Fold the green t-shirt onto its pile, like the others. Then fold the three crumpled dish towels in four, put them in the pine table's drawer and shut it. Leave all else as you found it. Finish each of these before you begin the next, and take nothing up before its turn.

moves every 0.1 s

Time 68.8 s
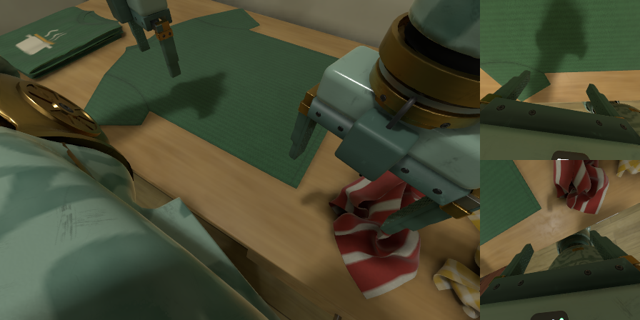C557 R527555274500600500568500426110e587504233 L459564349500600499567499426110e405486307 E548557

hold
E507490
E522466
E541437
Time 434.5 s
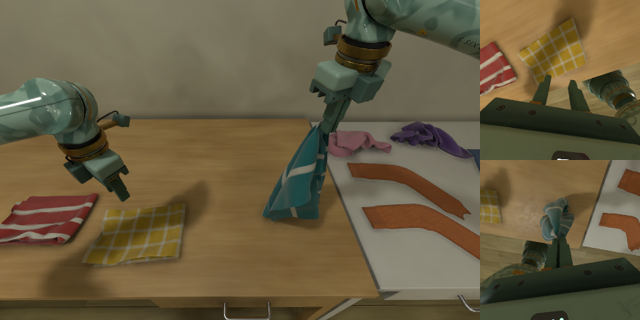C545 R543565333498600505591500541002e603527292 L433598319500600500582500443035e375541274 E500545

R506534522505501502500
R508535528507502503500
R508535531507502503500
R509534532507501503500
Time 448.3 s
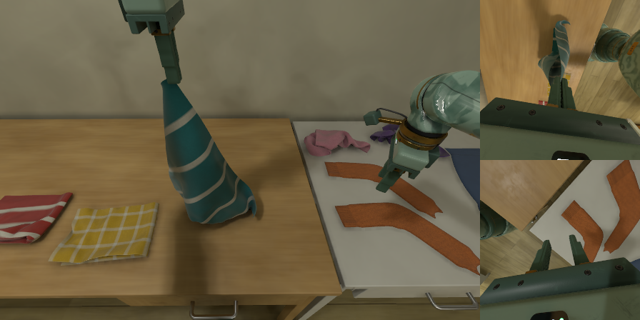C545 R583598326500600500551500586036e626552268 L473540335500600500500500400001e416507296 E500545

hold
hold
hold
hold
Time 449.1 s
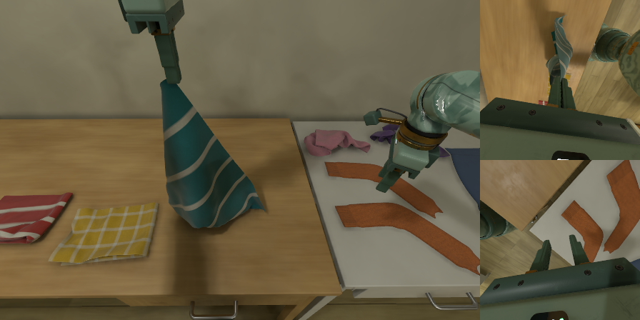C545 R583598326500600500551500586036e626552268 L473540335500600500500500400001e416507296 E500545

hold
hold
hold
hold
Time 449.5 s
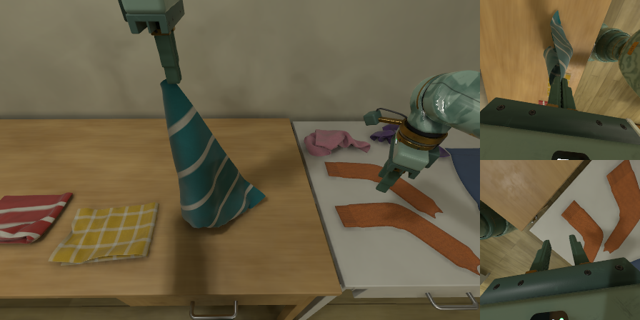C545 R583598326500600500551500586036e626552268 L473540335500600500500500400001e416507296 E500545

hold
hold
hold
hold
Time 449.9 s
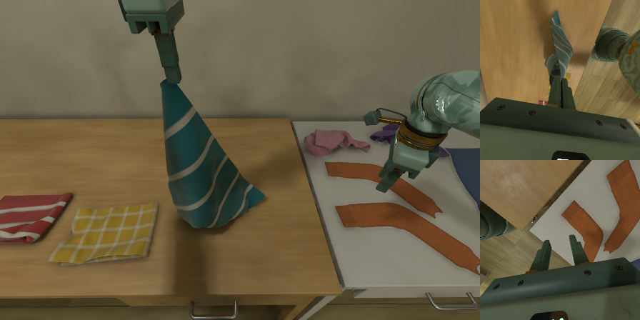C545 R583598326500600500551500586036e626552268 L473540335500600500500500400001e416507296 E500545

hold
hold
R489503503500496500500 L497505498
R479507507500492500500 L493511497
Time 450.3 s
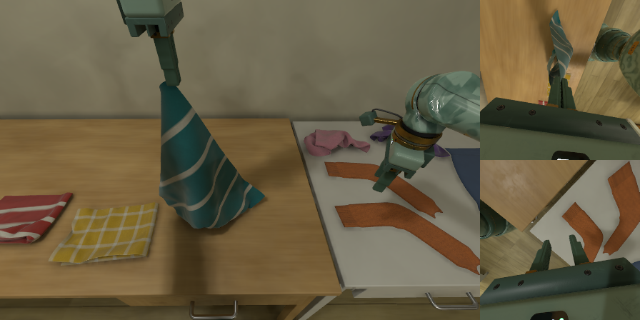C545 R581598326500600500549500587036e625553269 L472541335500600500500500400001e415508296 E500545

R474510509500490500500 L490515497
R474510509500489500500 L490515497
R475510508500489500500 L490515496
R475511508500490500500 L489515496
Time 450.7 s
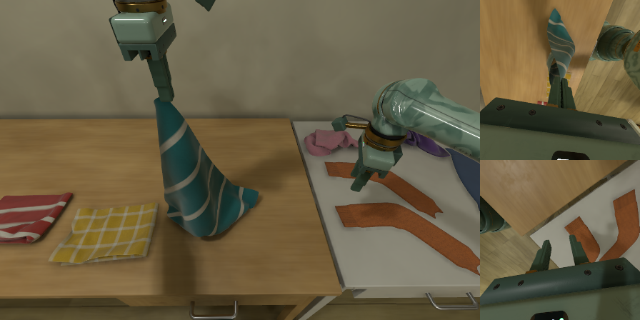C545 R569603331500600500533500594036e619556277 L468548334500600500500500400001e409512296 E500545

R475511509500490500500 L487515496
R474512509501490500500 L486516496
R474512508501490500500 L485517496e486517499
R475512508500490500500 L485518496e485518498
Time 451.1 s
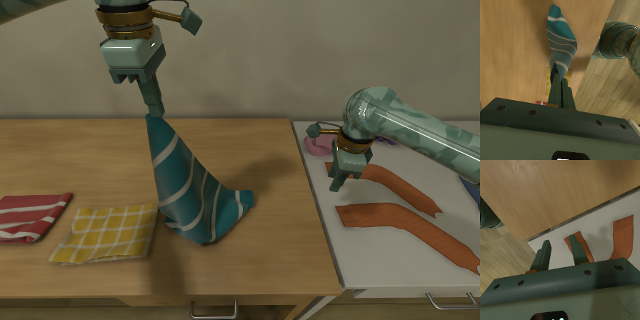C545 R559609335500600500519500598036e611561283 L462556332500600500500500400001e403518295 E500545

R475513508500489500500 L484518497
R474514508501489500500 L484517497
R474514507501490501500 L490510497
R475514508500490501500 L496503498
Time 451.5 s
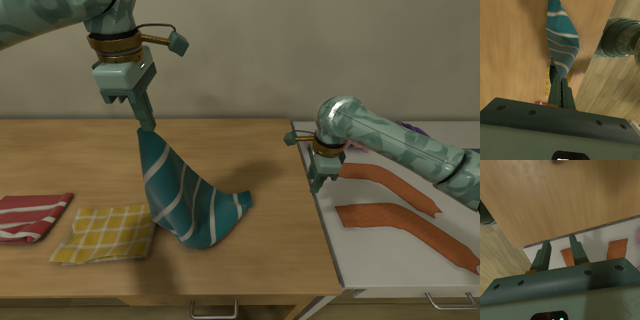C545 R548615339500600500503500600036e602566289 L457562332500600500500500400001e398524293 E500545

R475515508500490500500
R475516508501490500500e476515509
R474516507501490500500e476516507 L500499500
R474517507501490500500
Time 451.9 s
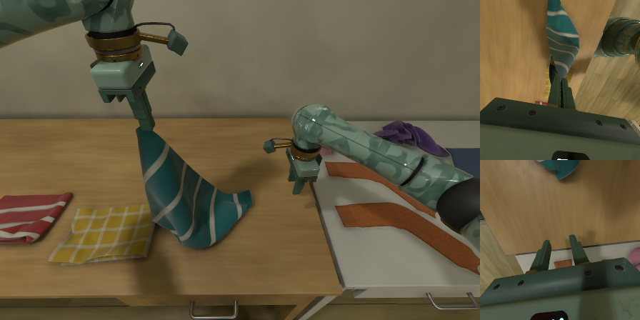C545 R537621342500600500488501599036e591571292 L457561331500600500500500400001e397524293 E500545

R474517508501490500500
R475518507500490500500
R475518507500490500500
R476517507501490500500
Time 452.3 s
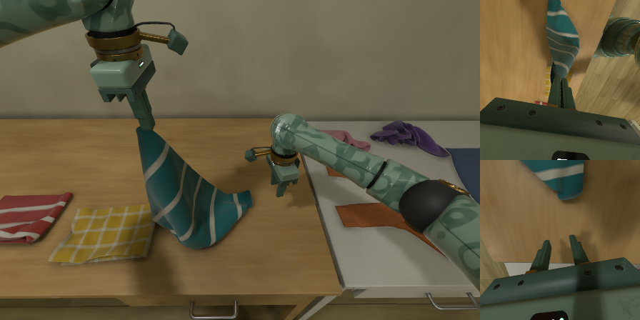C545 R527628345500600499475501597036e579575295 L457561331500600500500500400001e397524293 E500545

R485511504501493500500
hold
R500500500
hold
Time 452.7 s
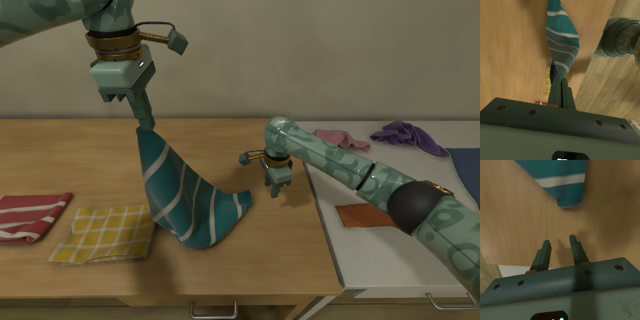C545 R523631346500600500469500595036e575577296 L457561331500600500500500400001e397524293 E500545

hold
hold
hold
hold
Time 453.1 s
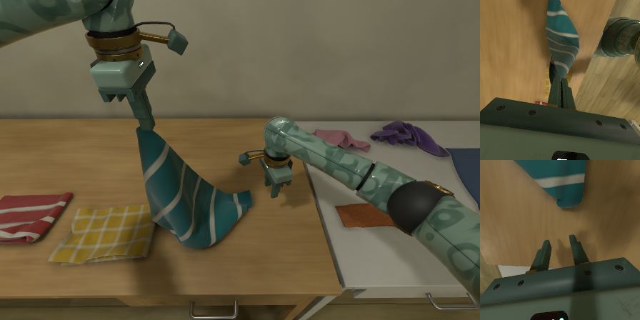C545 R523631346500600500469500595036e575577295 L457561331500600500500500400001e397524293 E500545

hold
hold
hold
hold
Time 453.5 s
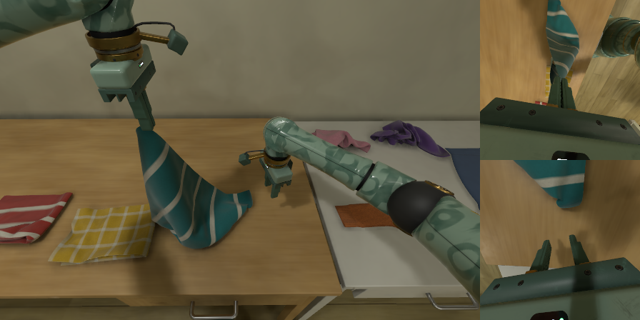C545 R523631346500600500469500595036e575577295 L457561331500600500500500400001e397524293 E500545

hold
hold
hold
hold
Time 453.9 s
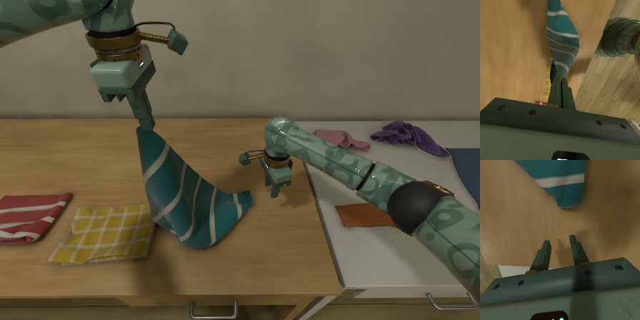C545 R523631346500600500469500595036e575577295 L457561331500600500500500400001e397524293 E500545

hold
hold
hold
hold
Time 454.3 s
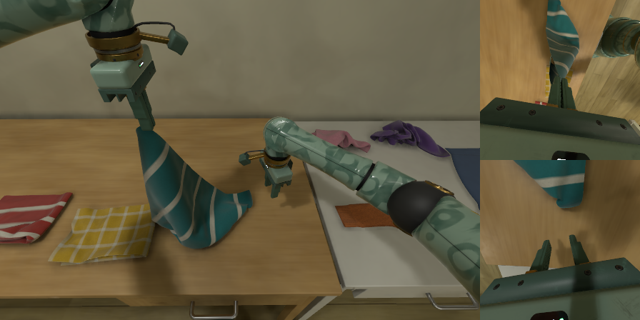C545 R523631346500600500469500595036e575577295 L457561331500600500500500400001e397524293 E500545

hold
hold
hold
hold
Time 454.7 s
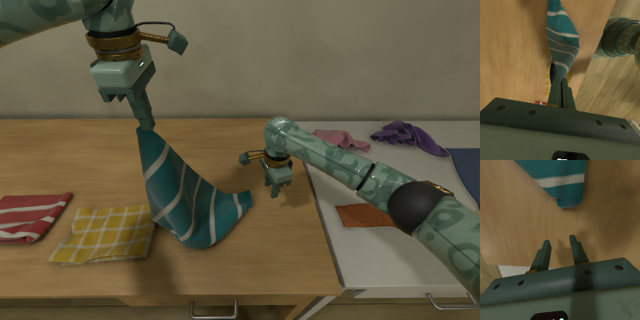C545 R523631346500600500469500595036e575577295 L457561331500600500500500400001e397524293 E500545

hold
hold
hold
hold
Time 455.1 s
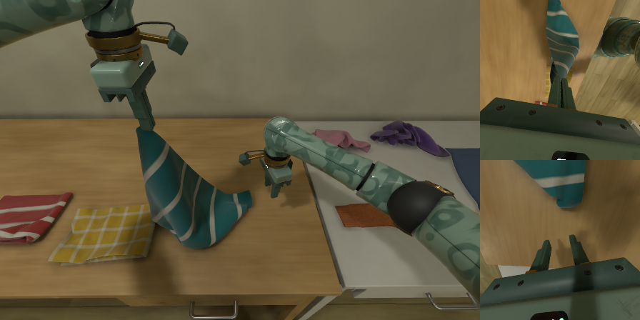C545 R523631346500600500469500595036e575577295 L457561331500600500500500400001e397524293 E500545

R490501504500504500500
R480503508500507500503
R475504510500508500500
R476504510501508500500
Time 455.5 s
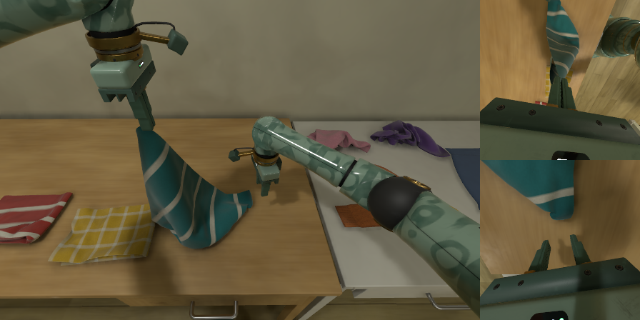C545 R515633350500600499478501598039e567576297 L457561331500600500500500400001e397524293 E500545

R476505509501507500500
R478504509501507500500
R485502506
hold
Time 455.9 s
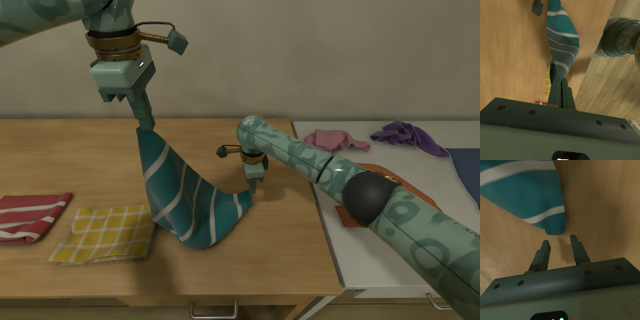C545 R508635353500600500486500599039e556574298 L457561331500600500500500400001e398524293 E500545

hold
hold
hold
hold
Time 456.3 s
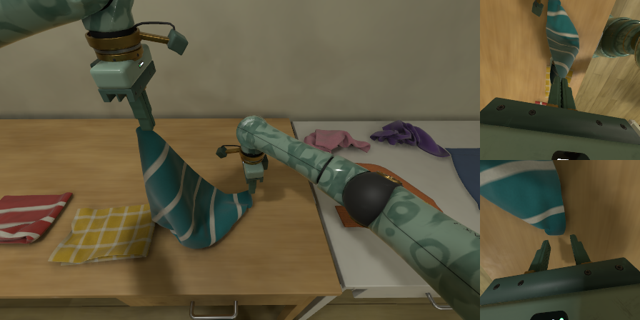C545 R508635353500600500486500599039e556574298 L457561331500600500500500400001e397524293 E500545

hold
hold
hold
hold
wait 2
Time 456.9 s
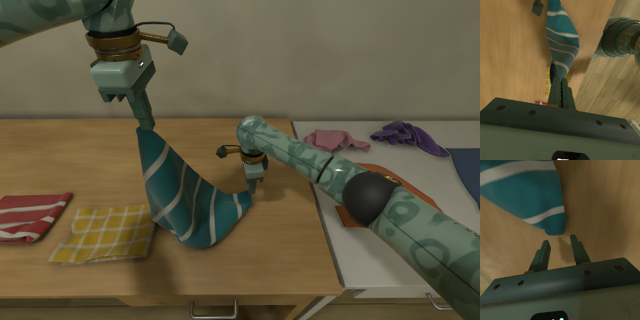C545 R508635353500600500486500599039e556574298 L457561331500600500500500400001e397524293 E500545

hold
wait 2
R494509501500501500500
R488519503
R487522503500501500500
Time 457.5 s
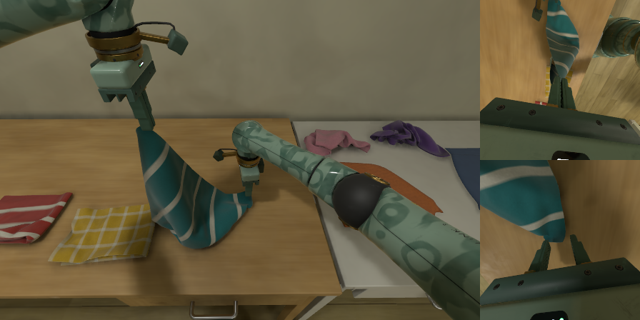C545 R505640354500600500487500599039e551574298 L457561331500600500500500400001e397524293 E500545

R491520502500501500500
R495518501
R497516500501501500500
R498514500501502500500
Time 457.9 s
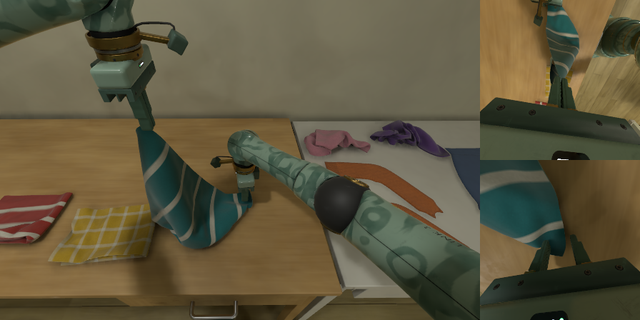C545 R503647354500600500488500599039e542574296 L457561331500600500500500400001e397524293 E500545

R499514500
R499512500
R500510500
R500505500
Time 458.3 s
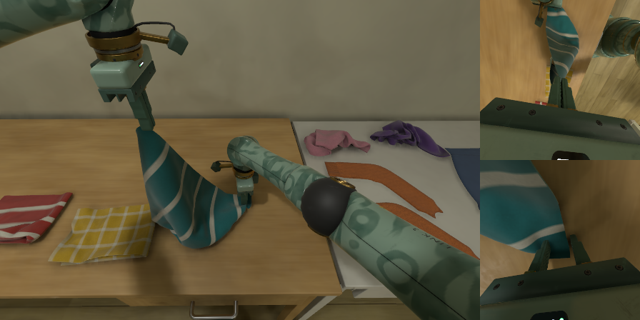C545 R502652355500600500489500599039e536573295 L457561332500600500500500400001e397524293 E500545

R500503499
hold
hold
hold
hold
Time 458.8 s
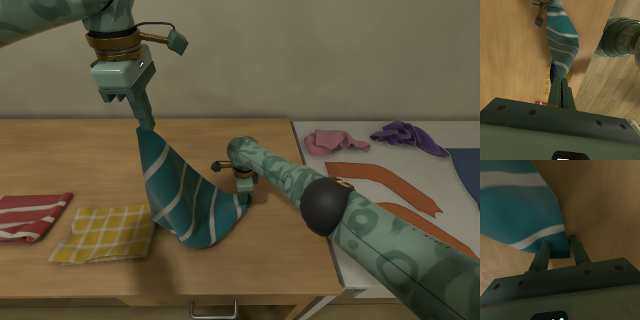C545 R502651355500600500489500599039e535573295 L457561331500600500500500400001e397524293 E500545

R500503500500501500493
R500503499
R500503498501500500485
R501503497
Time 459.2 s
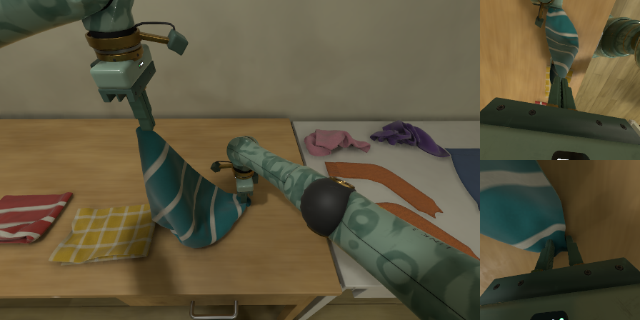C545 R502651354500600500490500599024e536573295 L457561332500600500500500400001e397524293 E500545

R501503497501500500492
R501503497
R501503497500500500493
R501503496
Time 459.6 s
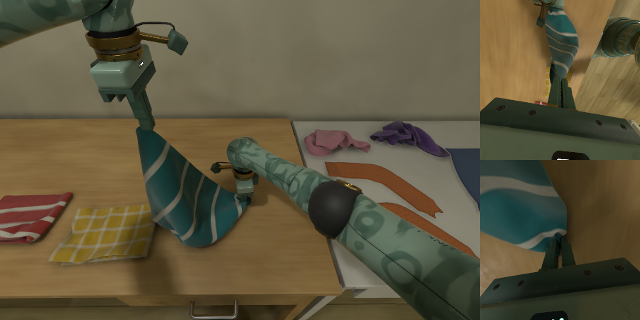C545 R502651353500600500489500599008e539575295 L457561331500600500500500400001e397524293 E500545

R501503497500501500495
R501503497
R501503497500500500500
hold
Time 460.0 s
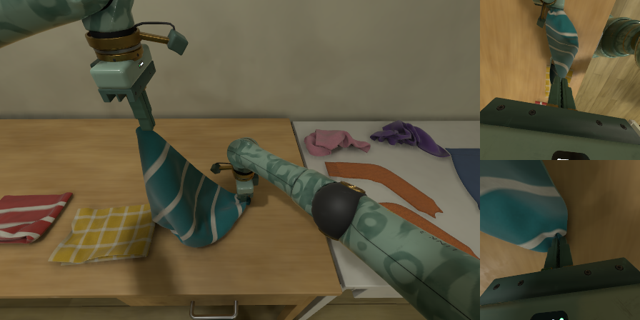C545 R502651353500600500490500600003e541576295 L457561331500600500500500400001e397524293 E500545

R501503497
hold
hold
hold
R508488499 L499500503
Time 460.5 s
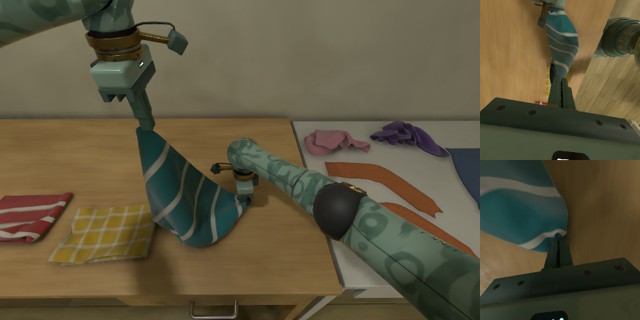C545 R502651352500600500490500599003e542577295 L457561331500600500500500400001e397524293 E500545

R514472499500501500500 L497499507
R518462501 L497499509
R518461500499501500500 L497499508
R517461500499502500500e526488507 L496499508
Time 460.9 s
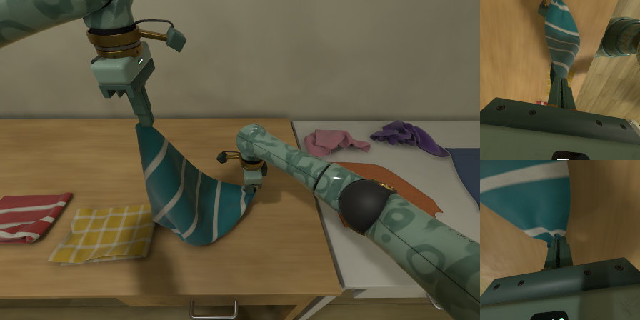C545 R508638352500600501491499600003e556577297 L455561335500600500500500400001e398524293 E500545

R518461500e525485507 L495499508
R519460500 L496499509
R520460500499501500500 L496499508
R520460500499502500500 L496499508
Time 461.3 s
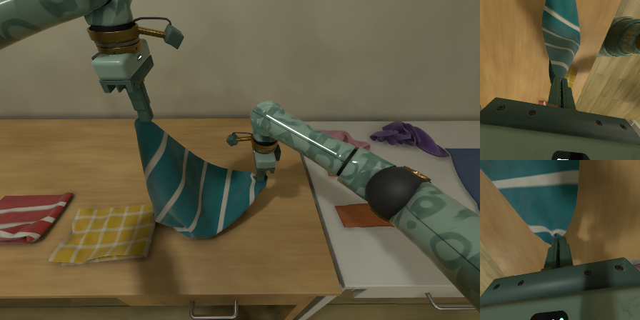C545 R516622352500600500493499600003e566571300 L454561339500600500500500400001e399525294 E500545

R520459500 L496499508
R520459500 L497499508
R521459499500501499500 L497499508
R522459499500502500500 L496499509
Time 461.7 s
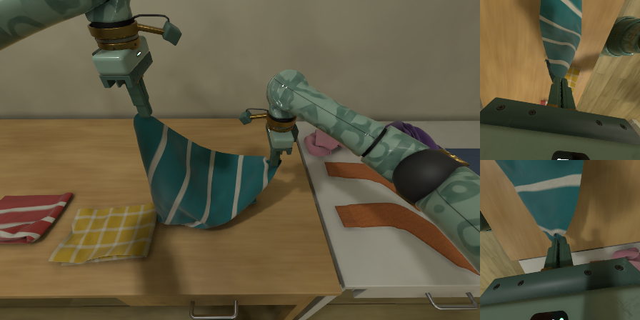C545 R525606353500600501495499600003e575563301 L452561343500600500500500400001e400525295 E500545

R523459499499502500500 L496499509
R523459500 L496499508
R523458500500501500500 L496499508
R524458499500502500500 L496499508
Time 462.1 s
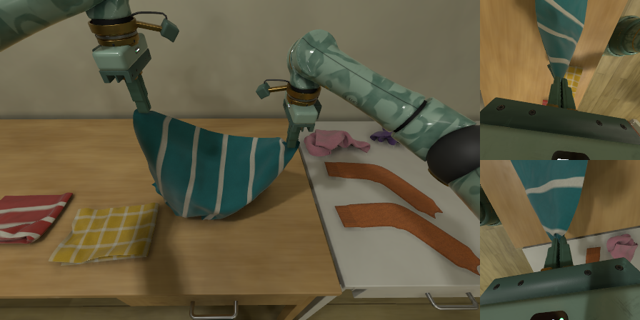C545 R534589353499600500497500600003e583552302 L450561347500600500500500400001e402525296 E500545

R524458499 L497499508
R524458499 L496498508
R525458500500502499500 L496499508
R525458500 L496499508
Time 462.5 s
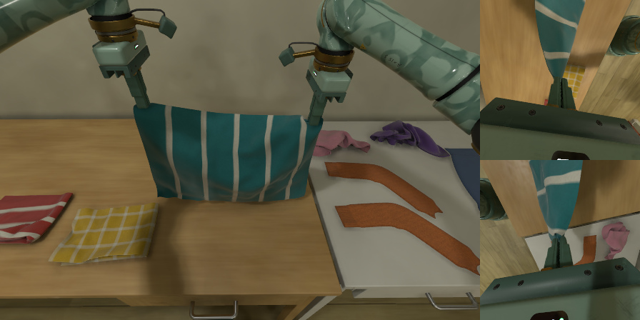C545 R544571352500600501499499600003e590539300 L449560350500600500500500400001e404526297 E500545

R523461499 L497499508
R515475499499501500500 L498499505
Re502489497
hold
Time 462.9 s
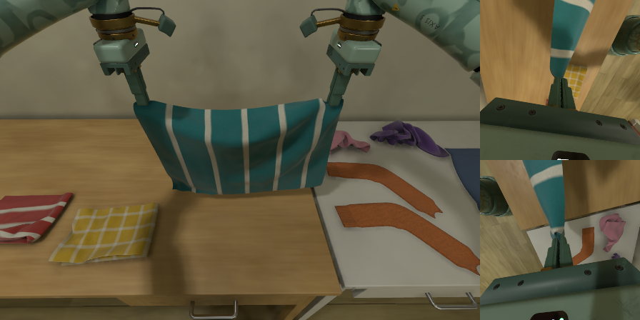C545 R551561352500600499500501600003e592530298 L448561353500600500500500400001e405526298 E500545

hold
hold
L500499499
hold
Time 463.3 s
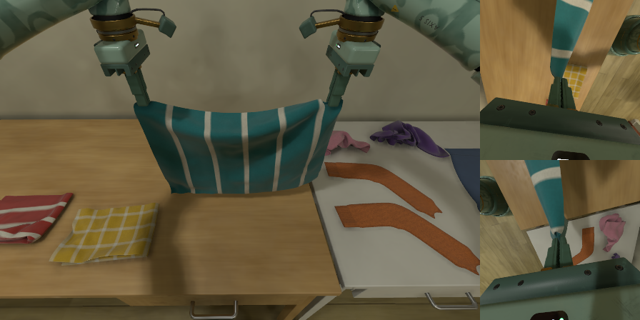C545 R551561353500600500500500600003e592530298 L448561353500600500500500400001e405526298 E500545

R500499499
hold
hold
hold
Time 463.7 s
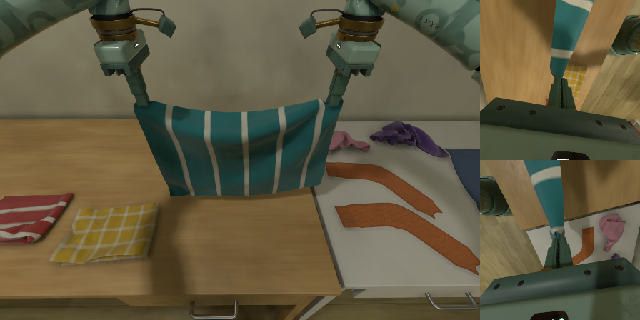C545 R551561352500600500500500600003e592530298 L448561353500600500500500400001e405526298 E500545

hold
hold
hold
hold
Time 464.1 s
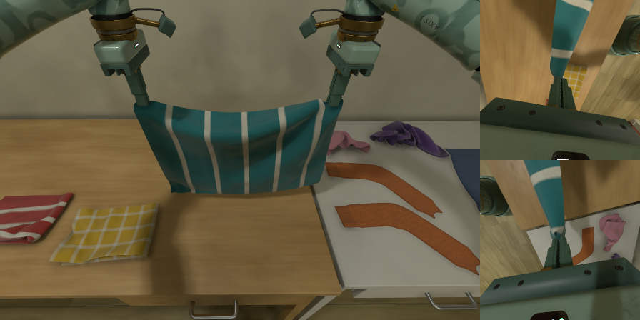C545 R551561352500600500500500600003e592530298 L448561353500600500500500400001e405526298 E500545

hold
hold
hold
hold
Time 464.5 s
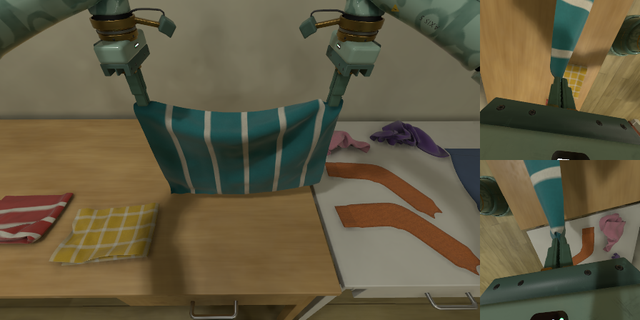C545 R551561352500600500500500600003e592530298 L448561353500600500500500400001e405526298 E500545

hold
hold
hold
hold
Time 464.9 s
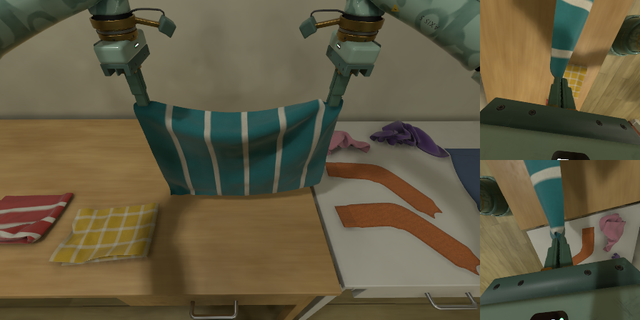C545 R551561352500600500500500600003e592530298 L448561353500600500500500400001e405526298 E500545

hold
hold
hold
hold
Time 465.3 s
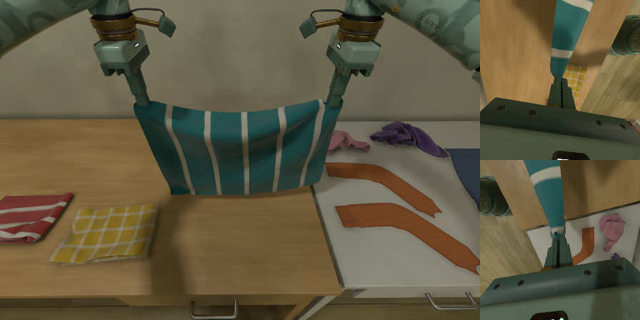C545 R551561352500600500500500600003e592530298 L448561353500600500500500400001e405526298 E500545

hold
hold
hold
hold
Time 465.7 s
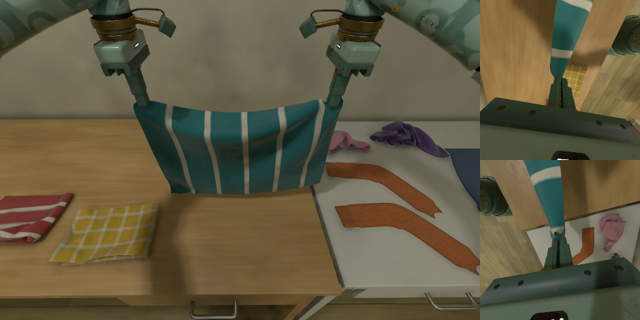C545 R551561352500600500500500600003e592530298 L448561353500600500500500400001e405526298 E500545

R501505502505500500500 L498500501504500500500
R502511504509500500500 L496501503508500501500
R503514503509500500500 L495502504509500501500
R502513503508500500500 L497503504509500500500
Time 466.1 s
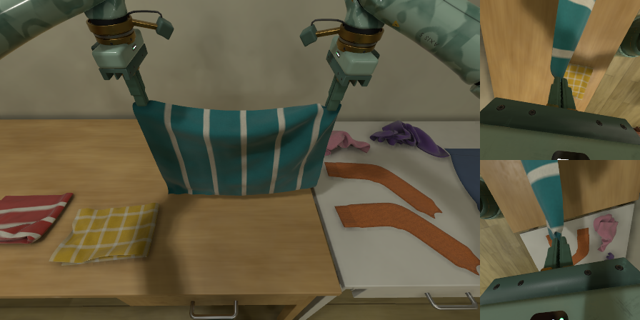C545 R551565354500600509500491600003e596535297 L447561354499600509500509400001e402528296 E500545

R502514503507500500500 L497505503507500500500
R501514503506500500500 L498506502506501500500
R501515502505500500500 L499509502505501500500
R500515502504500500500 L500511502504500500500
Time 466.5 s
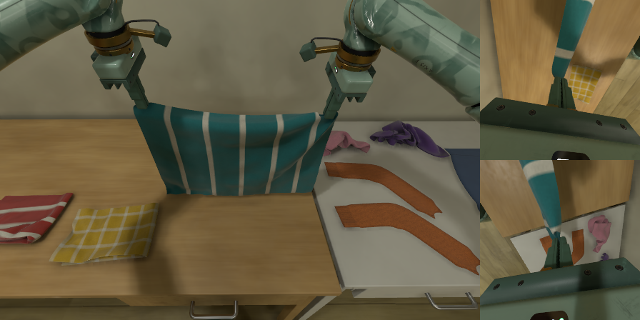C545 R552571355500598518500482598003e598542296 L446564356500598518499518402001e398532295 E500545

R500515501503500500500 L500515501
R500515499 L500517499502500500500
R500516493501500500500 L500517494
R500516486 L500516486
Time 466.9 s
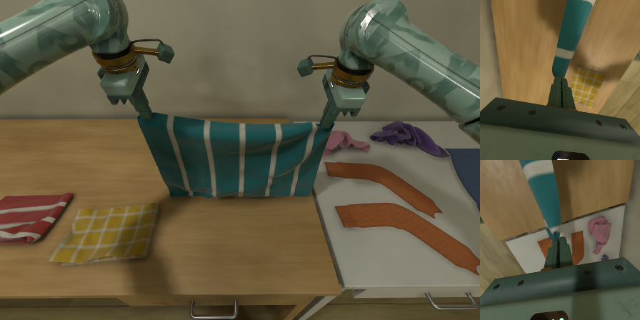C545 R552578355500598521500479598003e600547294 L446571355500598521499521402001e396537294 E500545

R500515477 L500515476e486511491
R500516469 L500516468
R500517464 L500516465
R500517463 L500518464
